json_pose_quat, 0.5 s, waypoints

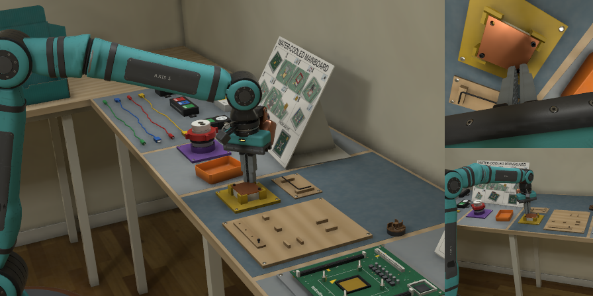R 572 438 35, 0 0 -100, -99 -14 0, 5. Camera 1596 -920 763, -59 73 -35, 79 60 -8
{"arm": {"position": [0.572, 0.438, 0.035], "rotation": [0.001, -0.756, 0.655, 0.000], "gripper": 0.005}}

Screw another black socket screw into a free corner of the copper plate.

{"arm": {"position": [0.571, 0.437, 0.035], "rotation": [0.000, -0.228, 0.974, 0.000], "gripper": 0.000}}
